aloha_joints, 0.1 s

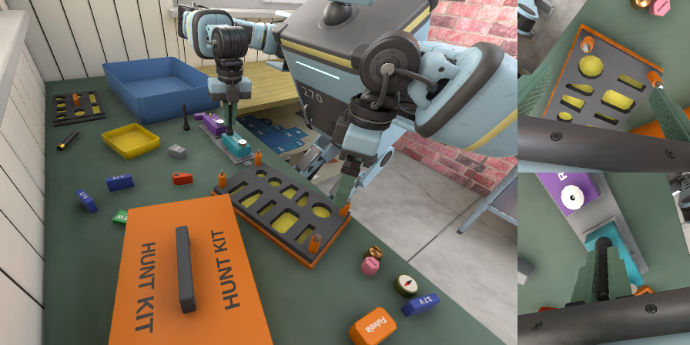R joints 132 29 -91 119 98 -90 16, 413 -81 89, 0 0 -100, -96 28 0, 10. L joints 125 71 -72 130 103 -105 1, 382 314 138, -1 1 -100, 87 49 0, 110. Torso joints 317. Base. Camera 728 496 419, -48 -62 -62, -83 56 7
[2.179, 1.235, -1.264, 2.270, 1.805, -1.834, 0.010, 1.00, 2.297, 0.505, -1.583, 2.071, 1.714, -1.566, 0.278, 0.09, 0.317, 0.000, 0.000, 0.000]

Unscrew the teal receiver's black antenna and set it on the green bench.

[2.182, 1.235, -1.262, 2.269, 1.808, -1.836, 0.010, 1.00, 2.285, 0.504, -1.565, 2.071, 1.708, -1.580, -0.164, 0.00, 0.316, 0.000, 0.000, 0.000]
